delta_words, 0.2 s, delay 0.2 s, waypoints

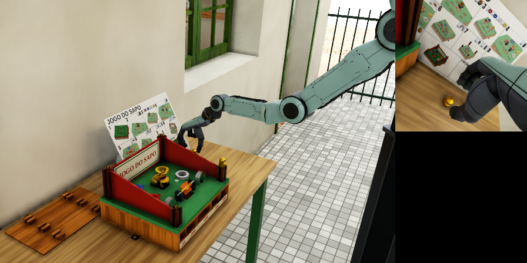R 0 772 1501, 0 100 0, -86 0 51, 56, tips 19 19 148, 31 94 150, 8 93 149, -14 49 80. Base. Camera 857, 2 42 91, 100 -4 0

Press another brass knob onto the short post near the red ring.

R down 11 cw 4 close 13t500509500i500492500m500493500r500500500 B499500500
